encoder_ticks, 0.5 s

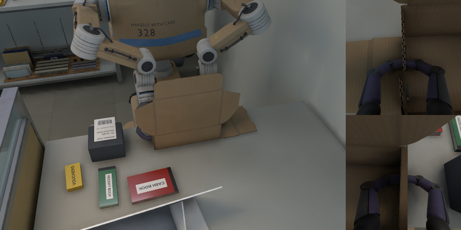R joints 99 5 -118 103 -68 -41 -81, 493 -118 18, 66 -1 -75, -1 -100 0, 4, tips 0 -11 129, 0 10 130. L joints 102 8 -123 110 -63 -39 -80, 466 131 6, 60 -1 -80, -2 -100 0, 0, tips 0 9 130, 0 -5 131. Torso joints 383. Base. Camera 1247 -196 832, -72 15 -67, 22 98 -2
3180,2108,700,3221,1276,1577,1132,4,0,-11,129,0,10,130,3211,2134,650,3294,1326,1609,1139,0,0,9,130,0,-5,131,383,0,0,2048

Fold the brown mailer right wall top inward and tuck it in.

3179,2108,700,3222,1277,1576,1131,0,0,-4,125,0,-3,122,3211,2135,650,3296,1328,1606,1137,0,0,-8,118,0,23,103,383,0,-28,2047
